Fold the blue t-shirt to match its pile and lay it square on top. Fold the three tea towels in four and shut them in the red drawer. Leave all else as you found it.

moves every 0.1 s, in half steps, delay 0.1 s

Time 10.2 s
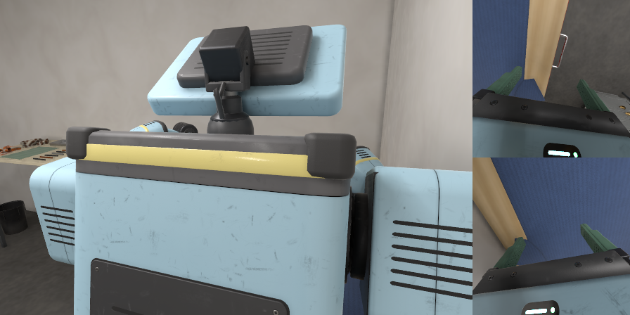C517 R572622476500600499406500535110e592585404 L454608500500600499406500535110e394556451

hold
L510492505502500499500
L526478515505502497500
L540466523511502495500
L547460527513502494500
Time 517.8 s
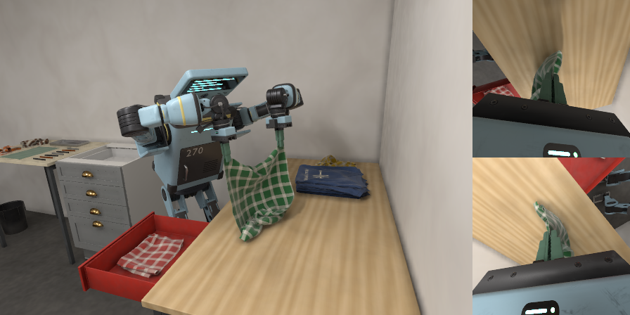C517 R486586525511599491444514581003e405541513 L544586570507599487565486426002e571543647

R487440513493496500500 L502440518499508494500
R487444513493498500500 L500442516498506497500
R487444510496498500500 L499444514498504497500
R489448509497498499500 L500448512498502497500
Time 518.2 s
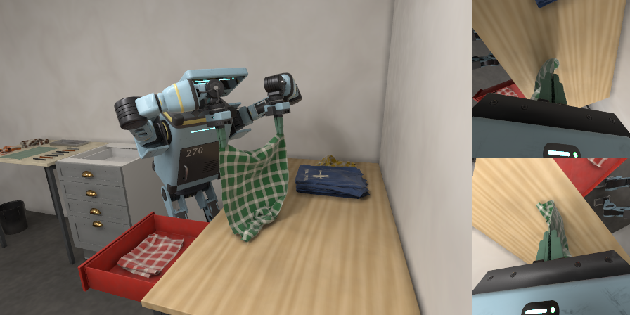C517 R483573528511598486442518579003e404535516 L544572574510599486560483422002e569537650

R489452509496500498500 L499450510498502497500
R491452508496500498500 L499452510498502497500
R491452508496500498500e495474515 L499454510498500497500
R493454507e495474515 L499456510496500498500
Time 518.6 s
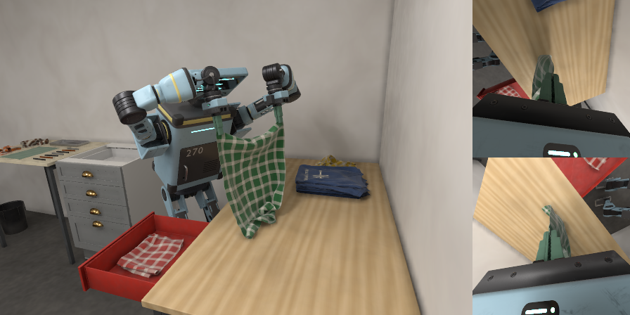C517 R481561529513598484441520578003e403530518 L544561576512598484559480422002e568533651

R493456507497500499500e494478513 L497456511496500498500
R493456507496500498500 L497456511
R493458507 L498458508498500497500e488478507
R491460505499500498500 L497458507
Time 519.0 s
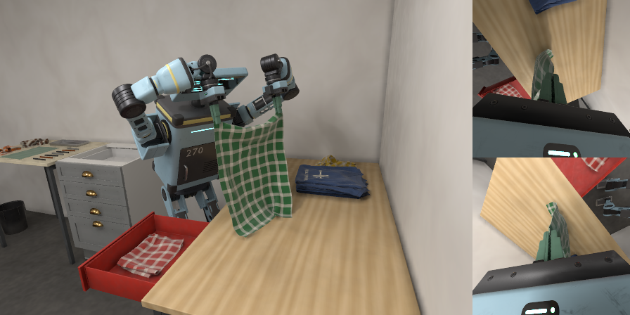C517 R479551531514597481442523578003e402525521 L544551578514597482559477422002e566529652

R491460505496500498500 L495460508496500498500
R493462504 L498462508
R494462506497500499500 L498462508499500498500
R494464506497500499500 L495464508499500498500
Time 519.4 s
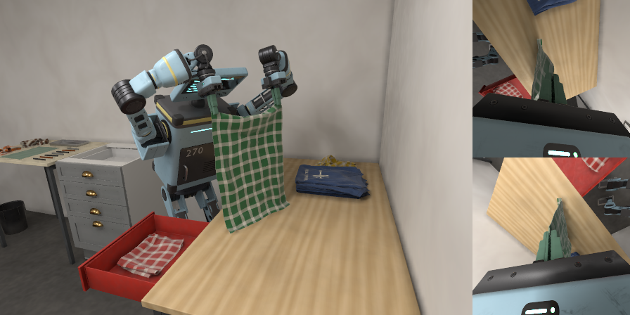C517 R477541532515597480442526578003e402520524 L543541580515597480558475423002e563524653

R495464503496500498500 L494466506496500498500
R495466503 L496466505
R496470505499500498500e497484514 L496468505499500498500
R498472504499500498500 L495470503499500498500
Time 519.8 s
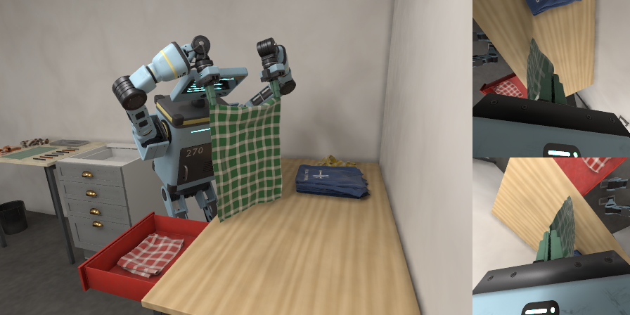C517 R476534533516596478442528577003e402518526 L542534581516596478558473423002e561522653

R498474501497500499500 L495474503498500497500e488482503
R498484501 L497484502
R499494503499500498500
hold
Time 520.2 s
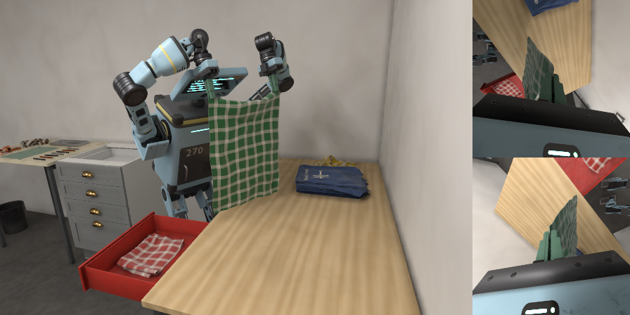C517 R475529534517596477443529577003e402515529 L541529582518596477557471424002e559519653

R501500497
hold
hold
hold
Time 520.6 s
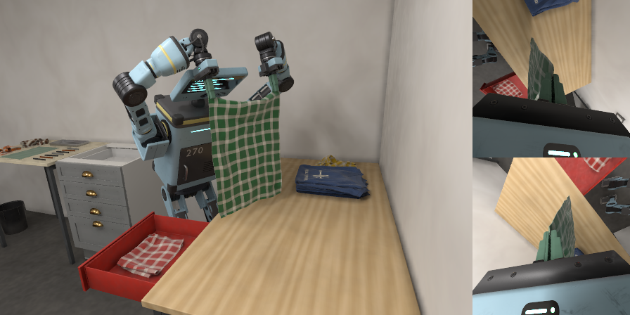C517 R476529534518596477443529577003e402515529 L541529582518596477557471423002e559519653

hold
hold
hold
hold
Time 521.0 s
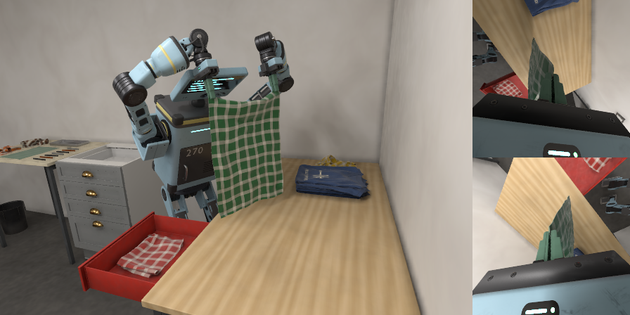C517 R476529534518596477443529577003e402515529 L541529582518596477558471423002e559519653

hold
hold
hold
hold
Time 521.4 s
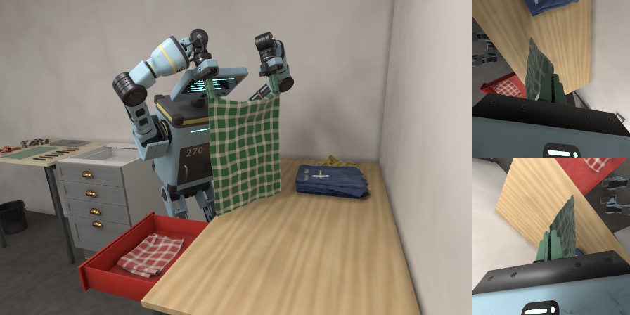C517 R476529534518596477443529577003e402515528 L541529582518596477558471424002e559519653

hold
hold
hold
hold
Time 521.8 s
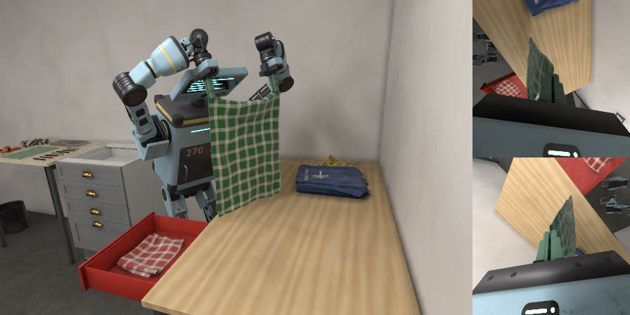C517 R476529534518596477443529577003e402515528 L541529582518596477558471424002e559519653

hold
hold
hold
hold
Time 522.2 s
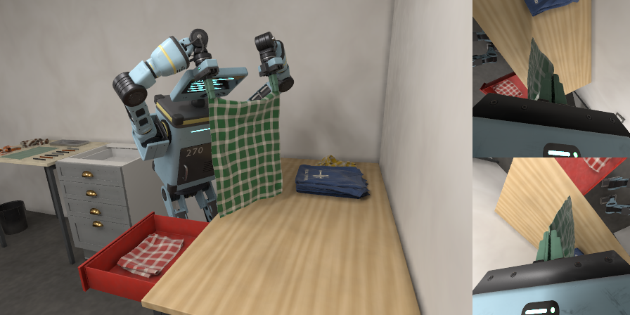C517 R476529534518596477443529577003e402515528 L541529582518596477558471424002e559519653

hold
hold
hold
hold
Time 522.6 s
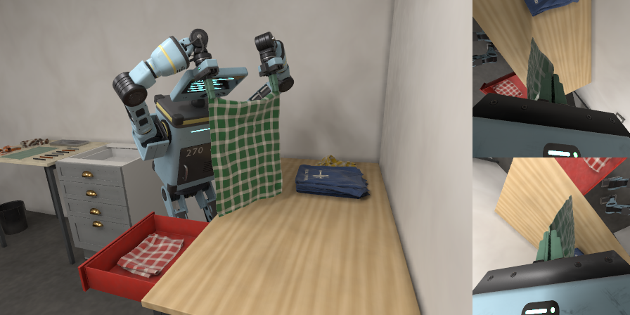C517 R476529534518596477443529577003e402515528 L541529582518596477558471423002e559519653

hold
hold
hold
hold
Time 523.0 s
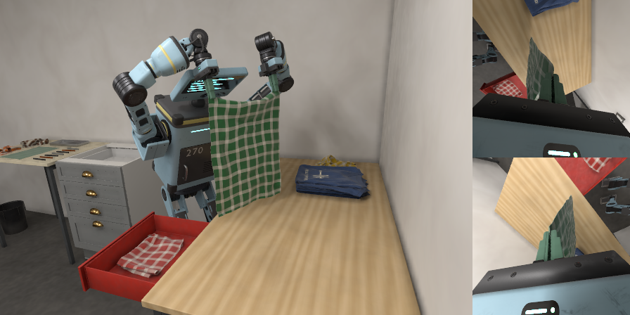C517 R476529534518596477443529577003e402515528 L541529582518596477558471423002e559519653

hold
hold
hold
hold
hold
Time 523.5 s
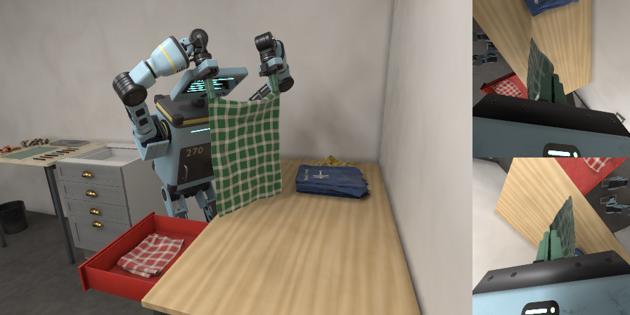C517 R476529534518596477443529577003e402515528 L541529582518596477558471423002e559519653

hold
hold
R500508500 L501508502498500501500
R500516500 L502516503
R501518497 L504518502
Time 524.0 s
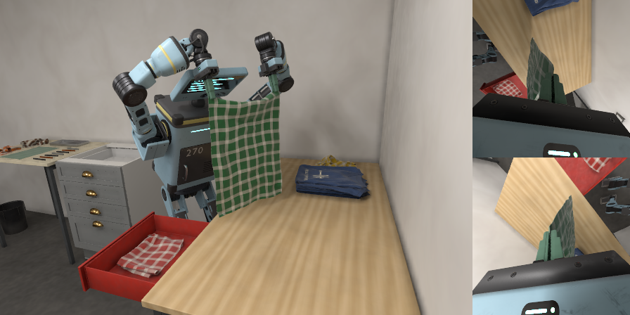C517 R476530534518596477443529577003e401516528 L541530582518596477558471424002e560520654

R501516495500498500500 L503516501500502500500
R502516492 L505516497
R505516490 L509516492
R512518481 L516518483
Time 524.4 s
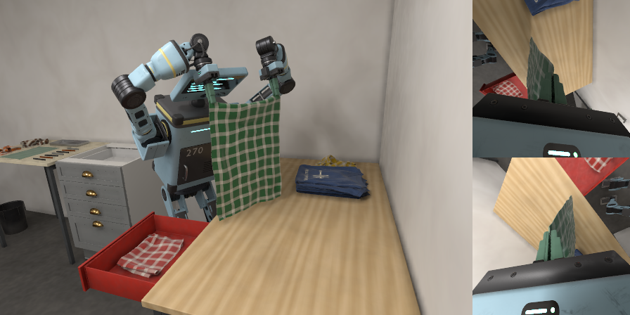C517 R476533533518596477442529576003e401517526 L542533582517596476557471423002e561522655

R519518474 L519518474
R523516469 L522516468
R525514468 L524516467
R525514468497500499500 L525514468497500499500e500504488
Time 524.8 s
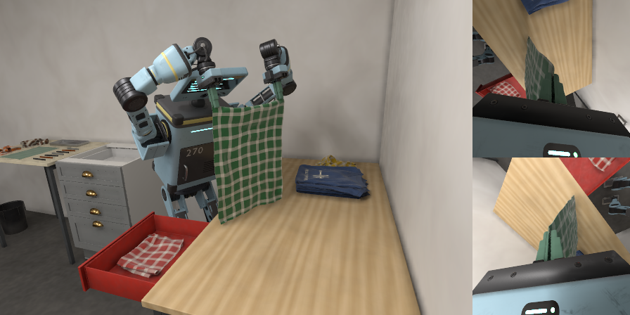C517 R480538527518596477442529576003e404521524 L546538576517596477557471423002e562525650

R524514467e512504500 L525512468496500498500
R526512465496500498500 L524512467495500496500
R526512465495500496500 L526514465495500496500
R527516464495500496500 L527516464495500496500
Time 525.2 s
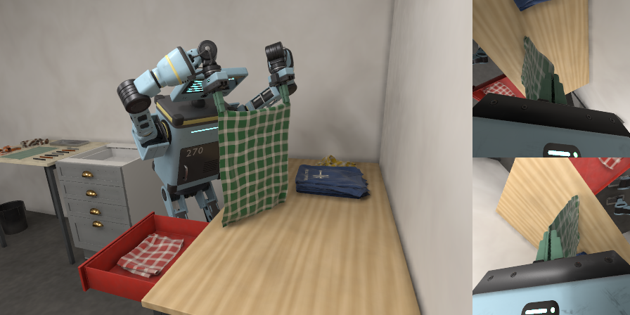C517 R485540520518595476442530576003e406522524 L551540570518595475557469424002e562525648

R527518464495500496500 L527518464495500496500
R526518465492500495500 L527520464495500496500
R526522465492500495500 L526520465494500494500
R524524467492500495500 L524522467492500495500
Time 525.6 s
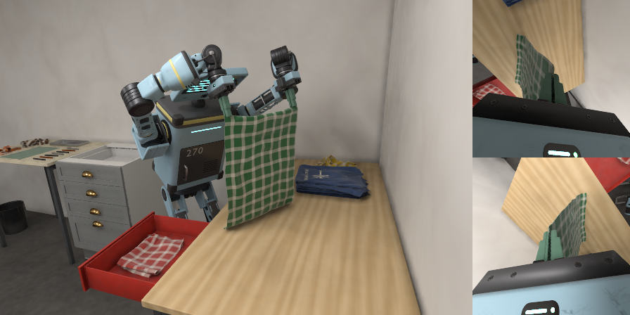C517 R492545511522593471444536574003e410525522 L558545561521593471556464425002e563529644

R523524469494500494500 L523524469492500495500e503506493
R523526472494500494500 L523526472495500496500e503508493
R520526471492500495500 L521526473494500494500
R520530471495500496500 L521530473494500494500
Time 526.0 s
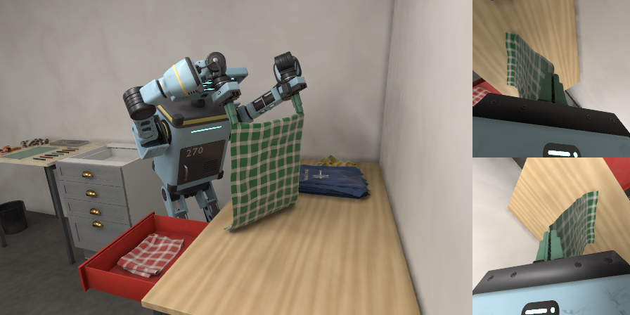C517 R497550505525591468445541573003e411528521 L562550555524591467555460427002e564530642

R521530473495500496500e504510495 L519530474493500497500
R519532474493500497500 L519532474493500497500
R519530477492500495500 L519532477494500494500
R519532477494500494500 L519532477494500494500
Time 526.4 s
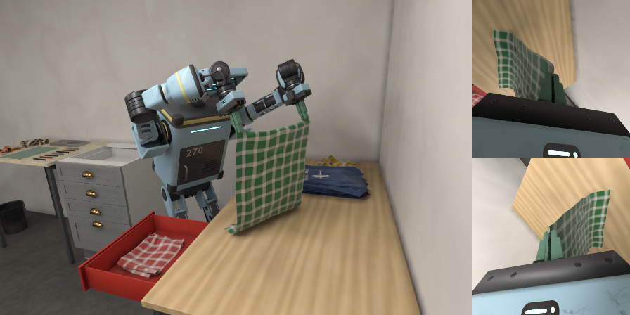C517 R501558499527589463446546571003e413532519 L567558548527589463553454429002e566535640

R516532476495500496500 L518532475495500496500
R518534475495500496500 L519532474493500497500
R519532474494500494500 L519532474492500495500
R518532475494500494500 L519532477494498494500
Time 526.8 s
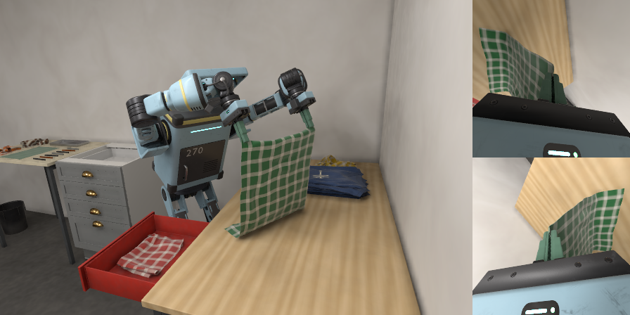C517 R506565493530586460448550569003e414537517 L571565542530586459552449431002e567540638

R518532475492500495500 L519534477494500494500e503512493
R519532474492500495500 L519532474492500495500
R520532476492500495500 L519532474492500495500
R520534476494500494500 L519534474494500494500
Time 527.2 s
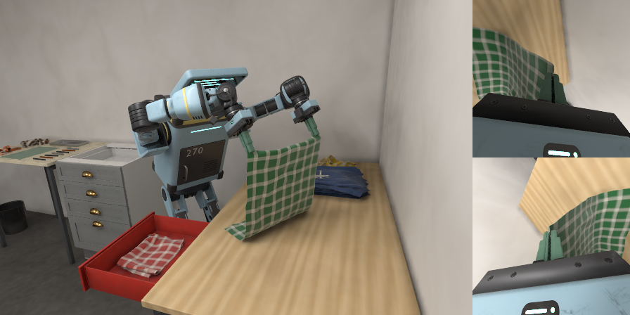C517 R510572488533583456450556566003e416541515 L576572537533583455550444434002e568543637

R519534474494500494500 L519534474494500494500
R518534472492500495500e510516496 L518534475492500495500
R519534474492500495500e506512499 L518534475492500495500
R519534477494500494500 L520534476494500494500
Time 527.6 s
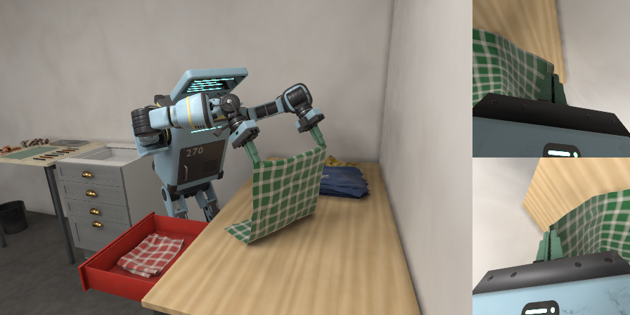C517 R513579483536580452452560564003e417544515 L579579532536580451548440436002e568547635

R519534477494500494500 L519534474494500494500
R518534475492500495500 L518534475492500495500
R518534475492500495500 L519532477492500495500
R519532477492500495500 L519532477492500495500
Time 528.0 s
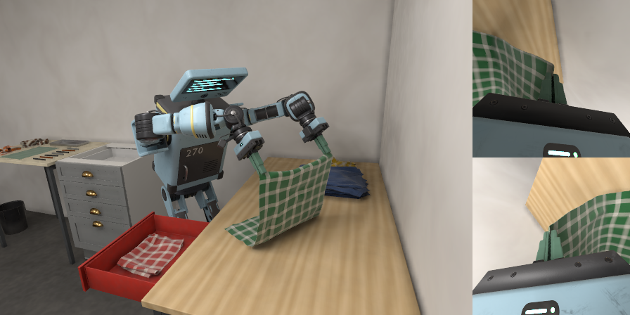C517 R518587477539576448454565561003e419549514 L583587526538576448546435439002e569551632

R518532475492500495500 L519534477494500494500e497514488
R518532475492500495500 L519534477494500494500
R517532478494500494500 L516530476492500495500
R515532479494500494500 L517532478492500495500
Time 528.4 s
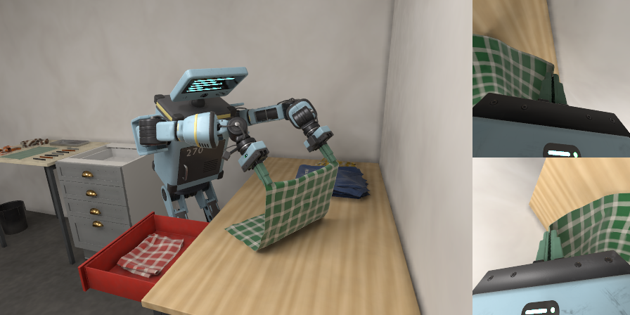C517 R522595471542572444457570557003e423555514 L588595520541572444543430443002e568557629

R517528478491500494500 L517530478491500494500
R517530478491500494500 L515530479493500493500
R515530479491500494500 L515530479493500493500
R515528479491500494500 L516526481491500494500
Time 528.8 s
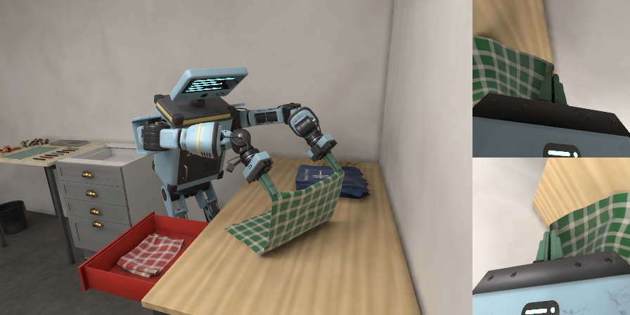C517 R525601467545567441460574553003e425559514 L591601516544567440540426446002e568560626

R515528479492500495500 L515528482492500495500
R515528482492500495500 L516528481492500495500
R515526482491500494500 L515528479491500494500
R514528480491500494500 L515526479491500494500
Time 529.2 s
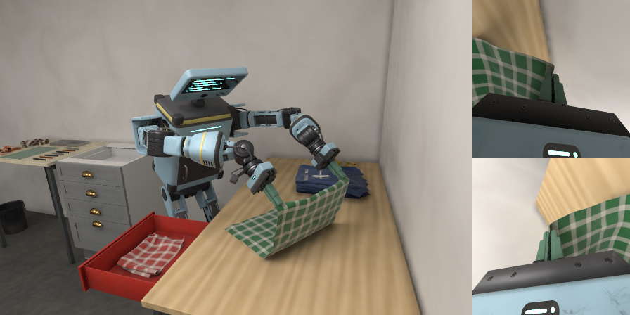C517 R529608462548561437463579548003e429565515 L595608511547561436537421451002e566567623

R514526480491500494500 L515528482491500494500
R515526482491500494500 L513526483491500494500
R515526482491500494500 L515526482491500494500
R514526480491500494500e517520508 L515526482491498494500e490518483
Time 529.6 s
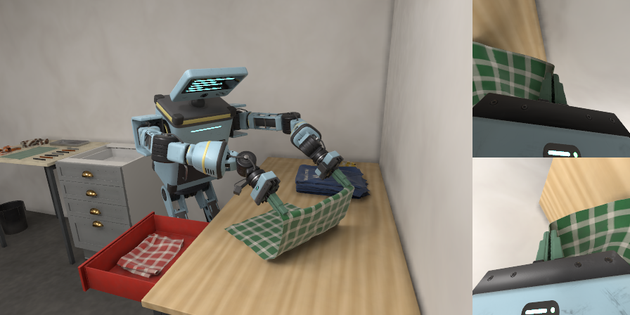C517 R532614458550555433467584543003e432571516 L598614507550554432533416456002e564572620

R513524483494500494500 L511524484493498493500
R508514490495500496500 L508514490495500496500
hold
L501498502500500500500
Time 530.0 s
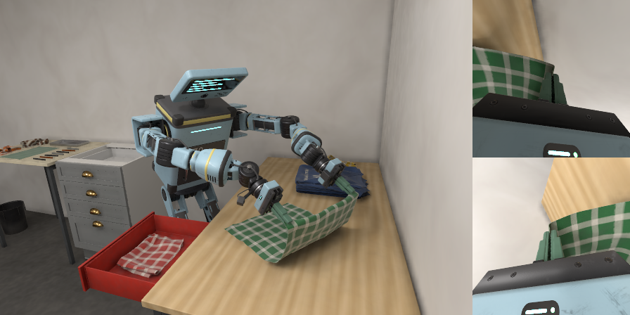C517 R535619455552550431470587540003e434574517 L600618504552550430530413460002e563575618

hold
L500500500
hold
hold
hold
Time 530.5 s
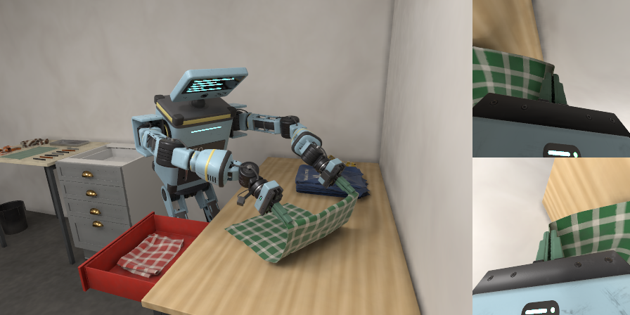C517 R535619455552550431470587540003e434574517 L600618504552550430530413460002e563575618

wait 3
R493486507505500504500 L494488509504500502500
R484474517509500506500 L487474517509500506500
R480470521510502508500 L485470521511500507500
R479480522510502508500 L483478522511500507500
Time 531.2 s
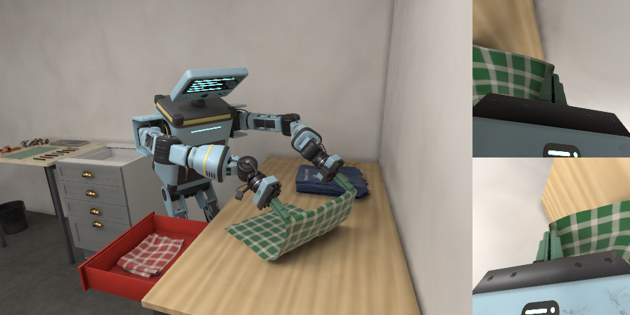C517 R532614458550555433467583544003e431569516 L598614507550555433533417456002e565570620

R480484521510500508500 L482484525509500506500
R479488522509500506500 L481486526509500506500
R476490529510500505500 L478490530510500508500
R473492533511500507500 L474492535510500508500
